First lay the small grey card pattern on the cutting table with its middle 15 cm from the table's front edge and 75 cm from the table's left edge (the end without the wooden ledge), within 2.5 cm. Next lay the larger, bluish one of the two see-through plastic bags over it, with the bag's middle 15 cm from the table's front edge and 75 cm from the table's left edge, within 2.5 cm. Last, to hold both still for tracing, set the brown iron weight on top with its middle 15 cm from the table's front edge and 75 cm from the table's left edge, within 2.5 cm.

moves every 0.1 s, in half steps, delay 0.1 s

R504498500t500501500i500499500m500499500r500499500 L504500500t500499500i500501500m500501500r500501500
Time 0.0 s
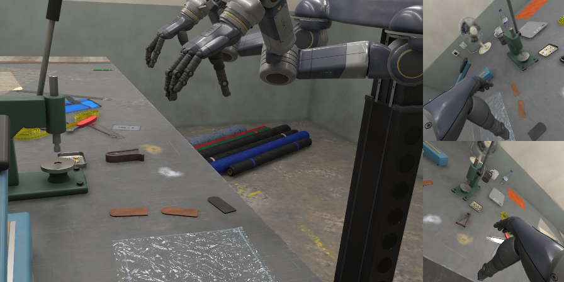C519 R473552571500600500407500463096t515488623i521606624m504606625r487607622l472604602e516545643 L497547463500600500593500537096t515512623i521394624m504394625r487393622l472396602e545540526

R495508507500502500500t500509501i500491501m500491500r500491500l500493504 L509510491t500491501i500509501m500509500r500509500l500507504
R480522518500506500500t500511501i500487501m500488500r500488500l500491505 L520526476500502500500t500489501i500513501m500512500r500512500l500509505
R465540530500510500500t500515501i500486501m500488500r500488500l501491504 L532546461502504498500t500485501i500514501m500512500r500512500l500509504
R452554539500512500500t500513500i500488500m500488500r500488500l501490504 L541562450502504498500t500487500i500512500m500512500r500512500l501510504
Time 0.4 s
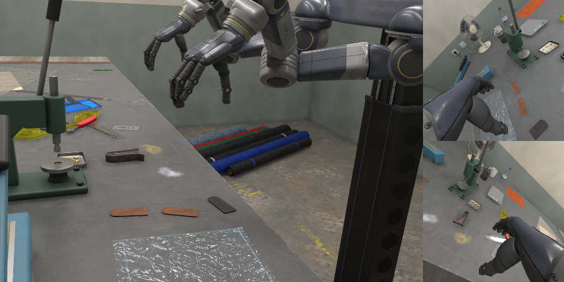C519 R469555574500600500406500466084t515497624i521595625m504597625r488597622l472597606e517547643 L499551459501600500593499536084t515503624i521405625m504403625r488403622l472403606e545542525

R444562546500514500500t500513500i500489500m500488500r500488500l500492503 L546572441502504498500t500487500i500511500m500512500r500512500l501508503
R443564548500514502500t500513500i500489500m500488500r500488500l500490502e523532514 L550574439502504498500t500494500i500509500m500511500r500511500l500510502e501532466
R443566550500514502500t500506500i500495500m500490500r500490500l500494500e521528510 L550574439500504496500t500494500i500505500m500505500r500505500l500506500e500530464
R443566550502514500500t500503500i500495500m500495500r500495500l500496500e514528503 L550572439500504496500t500499500i500501500m499500500r500504500l500505500
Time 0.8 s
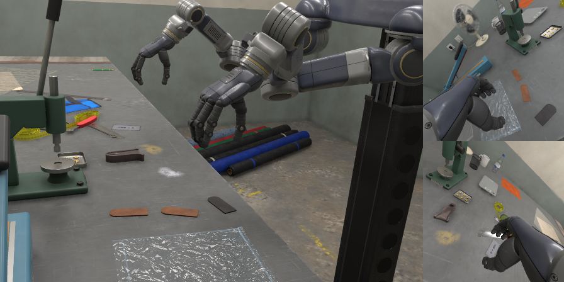C519 R456570584501600500403501476054t515513624i521581626m504582625r488582622l473585610e522554646 L509567447503600501594497533057t515490624i521418626m504417625r488417622l473415610e545549519

R443564550500514500500t500498500i500499500m500500499r500497500l500496500e510526497 L548574439502504498500t500490500i500504500m500501500r500502500
R443564548500514502500t500508499i500494499m500499499l500496500e508522495 L548574439502504498500t500499500i500501500m500502500l500501500
R446566546500514502500t500502500i500499500m500498500e505520493 L546576443500504498500t500493499i500505499m500503499
R450568543500514502500t500508499i500495499m500497500 L543576447500504498500t500503500i500499500m500502500
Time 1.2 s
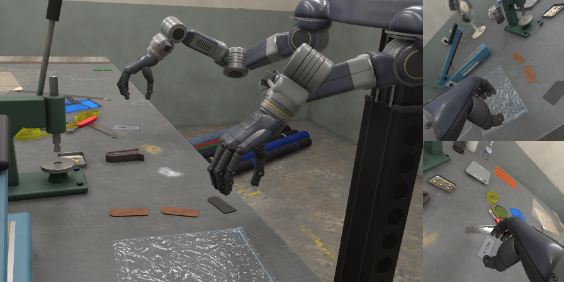C519 R443585596501600500401501487046t515517624i521576625m504579625r488578622l473580609e525560647 L519584433505600502595494530050t515484624i521421626m504419625r488419622l473417609e546556509

R461564534500510502500t500498500i500502500 L534570460i500498500
R478556518500506502500i500501500 L522562476500502498500
R491538509m500500501 L513542489
R498514502500502500500 L506516495
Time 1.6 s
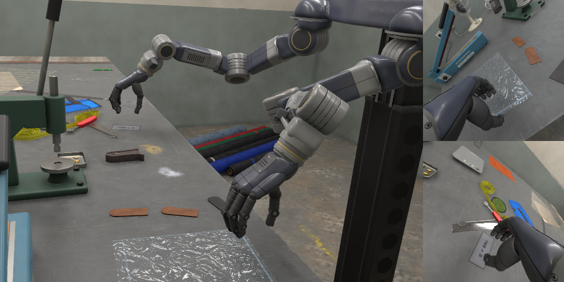C519 R436598602501600500400501493045t515517624i521577625m504577625r488578622l473580609e526565645 L525599426507600502596493527052t515486624i521420625m504420625r488419622l473417609e549564502

hold
hold
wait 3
R504496500 L504498500
hold
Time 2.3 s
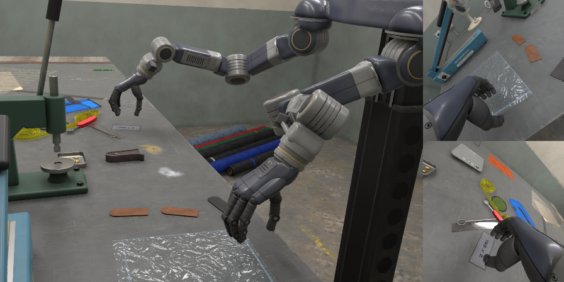C519 R435599602501600500400501494046t515516624i521577625m504577626r488578622l473580609e527566644 L526600426507600502596493527052t515486624i521420625m504420625r488419622l473417609e549565502

R504496500
hold
hold
R500518500 L502516498
R500538502500502500500 L504534496500498500500e504508502
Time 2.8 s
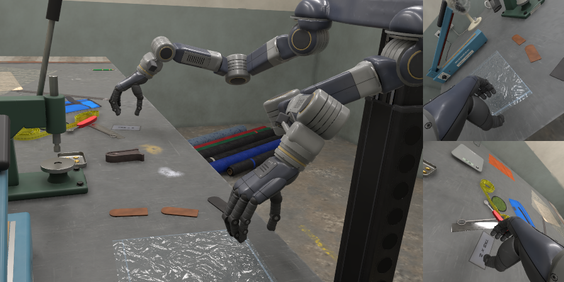C519 R435599602501600500400501494046t515516624i521577625m504577626r488578622l473580609e527566644 L526599426507600502596493527052t515486624i521420625m504420625r488419622l473417609e549565502

R500540500 L504536496
R500532500500502500500 L502530498
R500524500e502504496 L502524498
R502518500e500500498 L502518500
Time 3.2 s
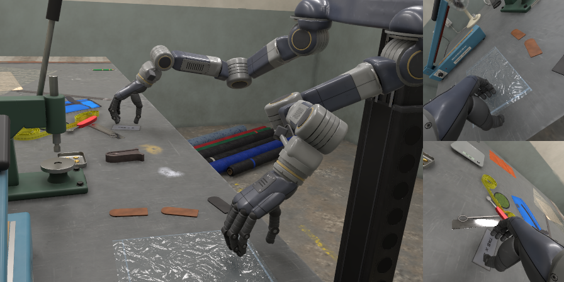C519 R435607602501600500400501495046t515516624i521577625m504577626r488578622l473580609e528569643 L526607425507600502596493528052t515486624i521420625m504420625r488419622l473417609e551567502

R502508502
L502502500
hold
hold
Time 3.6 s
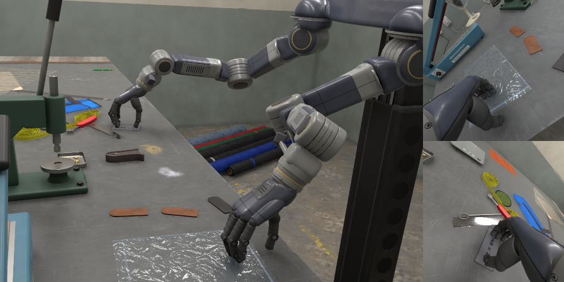C519 R435610603501600500400501495046t515516624i521577625m504577626r488578622l473580609e528569643 L526609425507600502596493528052t515486624i521420625m504420625r488419622l473417609e551568502

R519500494m500501499 L502502500
R535502488500498502500 L504506502
R550502477502496500500 L515506505m500499500
R559500464502496500500 L527506509500500502500
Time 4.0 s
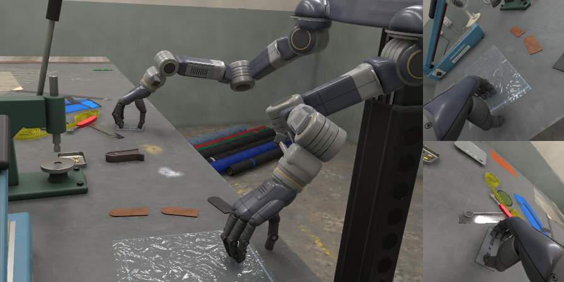C519 R439610601500600500400500494046t515516624i521577625m504578625r488578622l473580609e531571644 L526609425506600501596494528052t515486624i521420625m504420625r488419622l473417609e551568503

R563500447500494500500 L540506514
R566500435500492498500e512518495 L550506517500500502500
R565500425500490498500e501512490 L556508518498500504500
R560500420500490498500e496512482 L554508519499500508500
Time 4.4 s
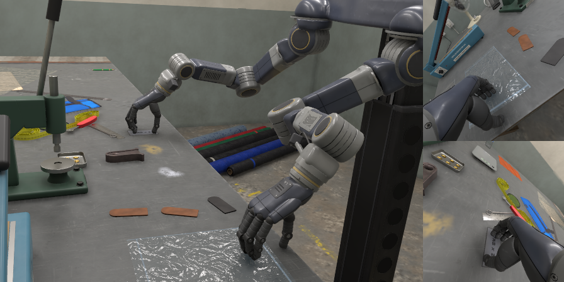C519 R453610589500600500401500489047t515516624i521577625m504578625r488578622l473580609e536576644 L534610428503600501596497529053t515486624i521419625m504419625r488419622l473417609e553571505

R554500416500492500500e487510473 L546512515498500518500i500502500
R549500413500492500500e481508468 L535514512495500527500
R547500411500490498500m500500501e476506464 L531516509491500529500
R545500411500490498500e472504459 L529516509491500529500
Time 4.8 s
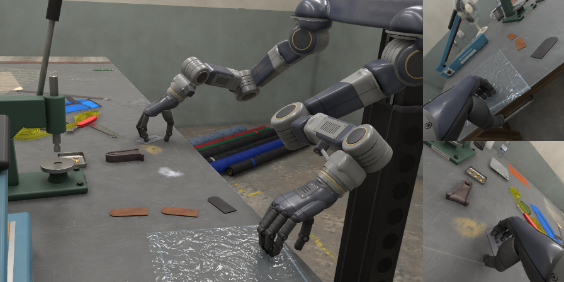C519 R465610570500600500401500483047t515516624i521577625m504578625r488578622l473580609e534579639 L542611431486599496595514528053t515487624i521420625m504418625r488419622l473417609e556575508

R541500409500490500500e469500455 L527516507493500529500m501502501
R537500408500490500500e467498449 L523516508493500531500
R533502406500490500500e466494443 L523516506491500531500m501504500
R531502406500490500500e465492437 L523516506491500529500m500505500
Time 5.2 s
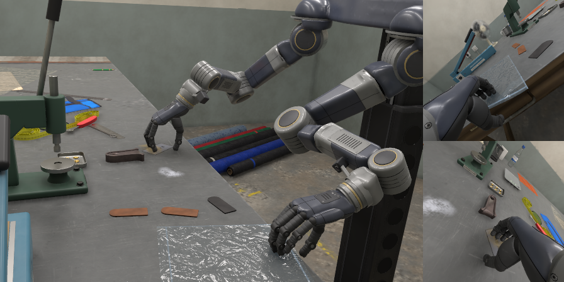C519 R473610550500600500403500475046t515516624i521577625m504577625r488578622l473580609e527579629 L546613433463592489589538526054t515487624i521420625m504416626r488419622l473417609e558578510

R527500405500492498500e467490433 L521516506491500529500
R520500403500492498500e469488429 L521516506493500531500m500505499
R514502404500490500500e470482427 L519514506493500529500m500505499
R507502407498492500500e475480428 L517512504492500525500m500505499e515516492
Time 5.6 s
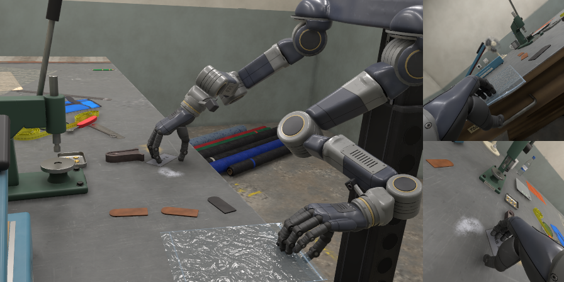C519 R478610529501600501405501469046t515516624i521577625m504577625r488578622l473580609e520577614 L549615434443580483577560523053t515487624i521419625m504418626r488419622l473417609e560580508

R498500418498494500500e479478434 L512500503492500523500e520522502
R489500433500494500500 L508488501494500523500e523524508
R483500451 L504482500494500523500m499500500e523522510
R485500469498498498500i500501500 L502482500494500521500m500498500e519518510
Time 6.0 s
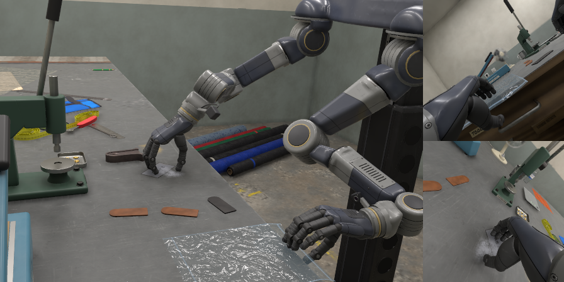C519 R477610512500600501407501464046t515516624i521577625m504577625r488578622l473580609e515572600 L550614434429568479565574519050t515487624i521420625m504423625r488419622l473417609e564584507

R490500485498498500500 L502488502497500512500i500499500m500497500e511510507
hold
hold
hold
hold
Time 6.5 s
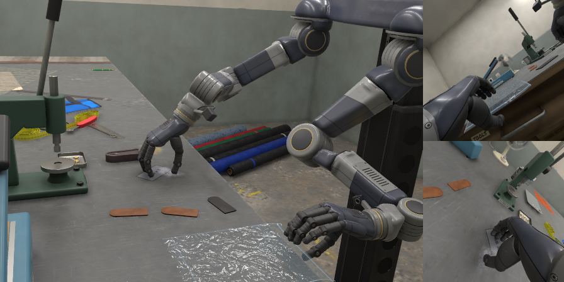C519 R475610509500600500407500463046t515516624i521578625m504577625r488578622l473580609e514570596 L550612434425562478559579518052t515487624i521420625m504420625r488419622l473417609e567587509

R488500503m500502500
R479500506
R475500507
R476500504
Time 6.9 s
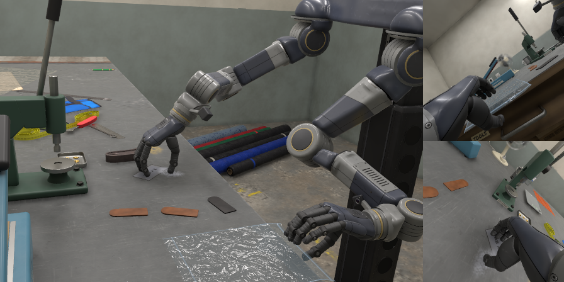C519 R472610509500600500407500463047t515516624i521578625m504578625r488578622l473580609e514570596 L550612434425562478559579518052t515487624i521419625m504420625r488419622l473417609e567587509

R486500503m500501501
hold
hold
hold
R502480502500494500500t500492500i500508500m500511500r500508500l500506500 Lt500495500i500505500m500505500r500505500l500505500
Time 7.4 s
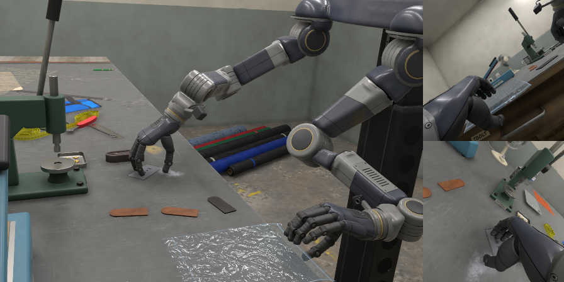C519 R469610510500600500407500463047t515516624i521578625m504577625r488578622l473580609e513569596 L550612434425562478559579518052t515487624i521419625m504420625r488419622l473417609e567587509

R502462502500486502500m500512500
R500454502500478504500i500506500m500507499 Lt500495500i500505500r500505500l500505500
R500458502502470504500m500500499l500502500 Lt500496500i500505500m500505500r500505500l500505500
R497466506503464506500m500498500l500502500 Lt500496500i500505500r500505500l500505500
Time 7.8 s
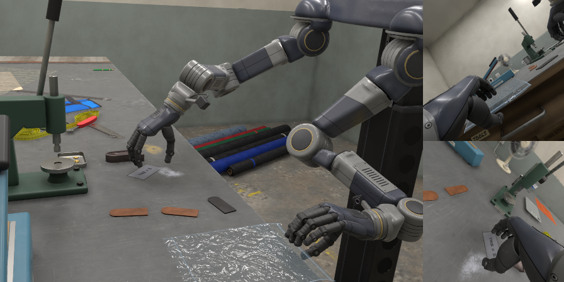C519 R469602510498600501412499452063t515509624i521585625m504588625r488586622l472586609e512567597 L550612434425562478559579518043t515482625i521425625m504425625r488424622l472423609e567587509

R493476511503464506500e491484527 Lt500496500i500505500m500504500r500505500l500505500
R487482515501466506500 L500498502t500496500i500505500m500504500r500505500l500505500
R484486518501466506500m500499500 Lt500495500i500505500m500504500r500505500l500505500
R482492522503464506500 Lt500495500i500505500m500504500r500505500l500505500
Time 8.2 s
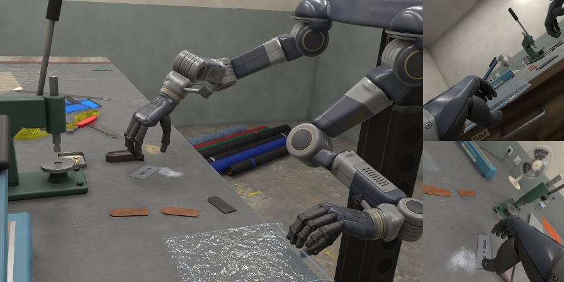C519 R466598512493600502429496430063t515508624i521585625m504586625r488586622l472588609e510564603 L550612434425562478559579518032t515477625i521431625m504430625r488431622l472429609e567587509

R480494522503464506500 Lt500495500i500505500m500504500r500505500l500505500
R478494522500464504500 Lt500495500i500505500m500504500r500505500l500505500
R478496524502464504500 Lt499495500i500505500m500504500r500505500l500505500
R478496524503466506500 Lt499495500i500505500m500504500r500505500l500505500
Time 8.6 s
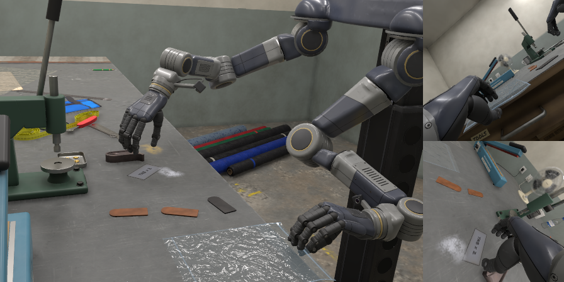C519 R461596517490599501451496413062t515508624i521585625m504585625r488586622l472588609e510563609 L550612434425562478559579518021t516471625i521437625m504435625r488437622l472435609e567587509

R480496524501466506500 Lt500495500i500505500m500504500r500505500l500505500
R480496524503464506500e497488508 Lt500495500i500505500m500504500r500505500l500505500
R478496524503464506500e494486503 Lt500495500i500505500m500505500r500505500l500505500
R478496524503464506500e494486499 Lt500495500i500506500m500505500r500505500l500506500
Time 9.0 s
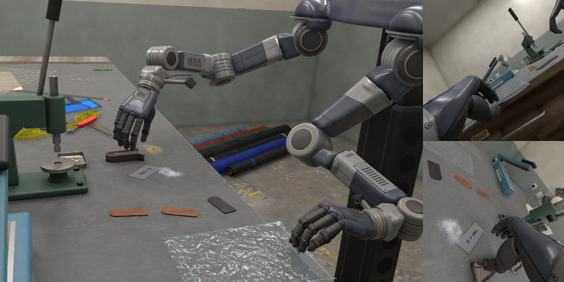C519 R456596522485599499476496403062t515508624i521585625m504585625r488586622l472588609e510561611 L550612434425562478559579518009t515465625i521443626m504440625r488443622l472442609e567587509

R478496524503464506500 Lt500494500i500506500m500505500r500505500l501506500
R480496524503464506500 Lt500494499i500506499m500505500r500505500l501506500
R480496522501464506500 Lt500493500i500507498m500505500r500506500l501505500
R480496522501466508500 Lt500493499m500505500
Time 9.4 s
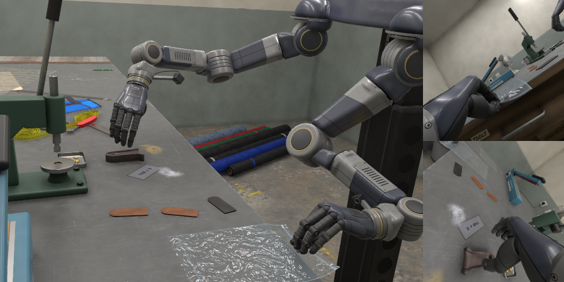C519 R451595527482598496503496400062t515508624i521585625m504585625r488586622l472588609e508558611 L550612434425562478559579518000t515461625i521448626m504446625r488449622l473449609e567587509

R480498522503466508500 Lm500505500
R484504520503464506500 Lt501498499i500502500m500505500
R487510515503464506500 Lt501494498i499503499m500501499
R493516509503470506500 Lt501489497i499506498m500502498
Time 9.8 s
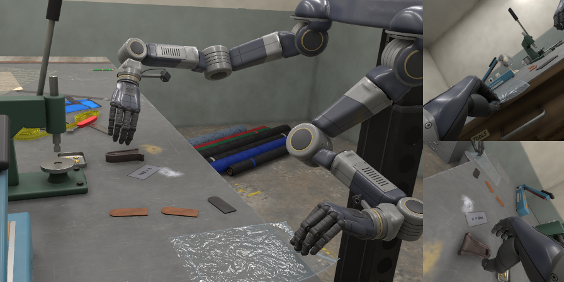C519 R446596531479597492530498405062t515508624i521585625m504585625r488586622l472588609e507555606 L550612434425562478559579518000t515461626i522448626m504450626r488453622l473451609e567587509

R498518504500476504500 Lt501484495i499508497m500502498
R502510504500486502500 Lt502483495m500503498
hold
R502498502
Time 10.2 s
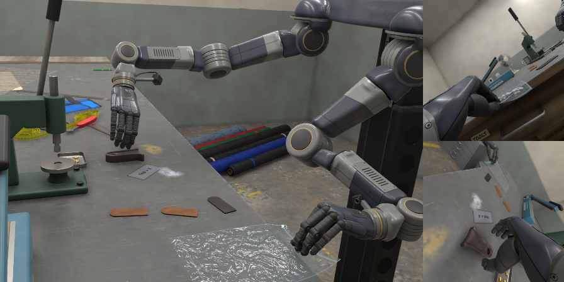C519 R446599532478597489544500410062t515508624i521585625m504585625r488586622l472588609e506553601 L550612434425562478559579518000t514459625i521450626m504450625r488453622l473451609e567587509

Li499508497
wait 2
R506522501500502500500t500502500i500499500r500498500l500498500
R508542501500506500500t500507500i500497500m500499500
R506544501t500502500i500498500m500498500r500498500l500498500
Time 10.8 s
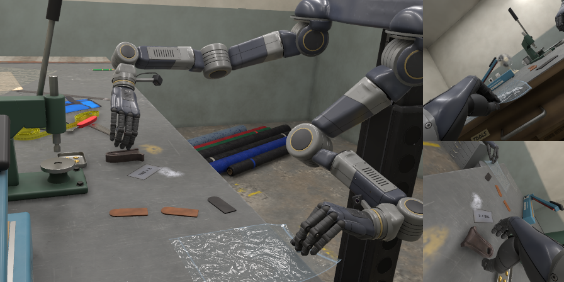C519 R446601532478597489543500410062t515508624i521585625m504585625r488586622l472587609e506554601 L550612434425562478559579518000t515459625i522449626m504450625r488453622l473451609e567587509

R504534502t500506500i500496500
R504518502t500499500i500500501
Ri500501500m500499500
Ri500501500
